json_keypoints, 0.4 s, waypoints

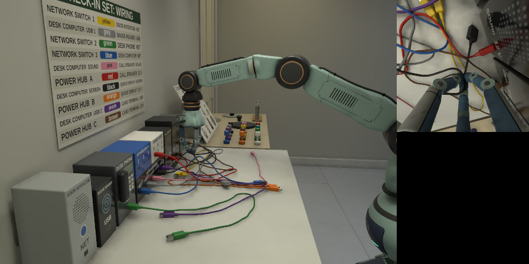R 632 -117 56, 0 0 -100, 56 -83 0, 0, tips 0 -5 149, 7 6 148, -4 4 147. Base. Camera 394 1000 381, 18 -96 -22, -98 -19 -1
{"arm": {"points": [631.7, -117.1, 176.3, 625.9, -108.4, 56.3, 637.2, -125.0, 56.3], "thumb": [0.0, -5.3, 148.5], "index": [6.7, 5.6, 148.5], "middle": [-4.0, 4.3, 147.4]}, "base": [0.0, 0.0, 0.000]}

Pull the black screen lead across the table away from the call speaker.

{"arm": {"points": [626.1, -111.3, 236.5, 618.7, -100.4, 116.6, 633.0, -121.4, 116.5], "thumb": [0.0, 9.8, 140.5], "index": [-10.1, -6.0, 137.6], "middle": [9.5, -5.1, 138.1]}, "base": [0.0, 0.1, 0.000]}
